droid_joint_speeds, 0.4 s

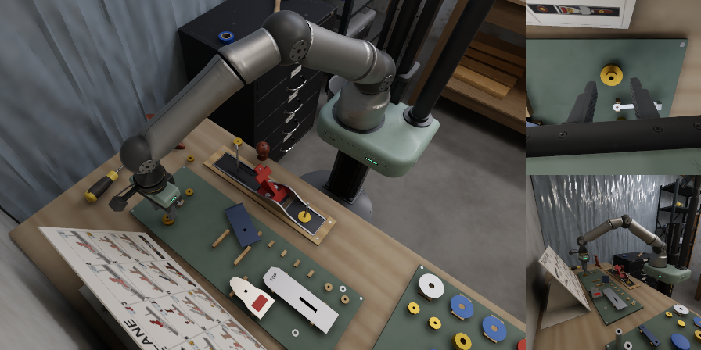R joints 18 51 0 68 0 61 -23, 659 -203 880, 0 0 -100, 8 -100 0, 40. Torso joints 482. Base. Camera 846 237 1639, -46 -34 -82, -62 78 3

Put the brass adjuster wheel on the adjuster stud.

[0.00, 0.03, 0.00, 0.02, 0.00, -0.05, 0.00, 0.63, 0.000, 0.000, 0.000, 0.000]
